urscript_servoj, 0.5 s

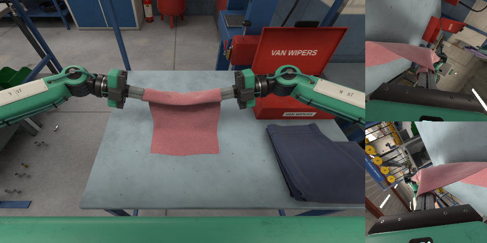R joints 68 58 -78 112 -36 40 -147, 525 -99 196, -1 96 -27, -27 -27 -92, 2. L joints 70 59 -80 111 -33 39 -150, 530 108 196, 1 -96 -27, 27 -26 93, 2. Torso joints 609. Base. Head 0 52. Camera 130 0 573, 61 0 -79, 0 -100 0
servoj([1.1925, 1.0190, -1.3533, 1.9516, -0.6253, 0.7023, -2.5660]) # right
rq_move(251) # right
servoj([1.2274, 1.0381, -1.4003, 1.9451, -0.5733, 0.6868, -2.6161]) # left
rq_move(251) # left
set_torso([0.609])
set_base([0.000, 0.000, 0.0000])
set_head([-0.0014, 0.9082])

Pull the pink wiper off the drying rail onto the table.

servoj([1.1938, 1.0022, -1.3594, 1.9241, -0.6375, 0.7132, -2.5648]) # right
rq_move(255) # right
servoj([1.2270, 1.0225, -1.4063, 1.9178, -0.5850, 0.6975, -2.6164]) # left
rq_move(254) # left
set_base([0.000, 0.000, -0.0001])
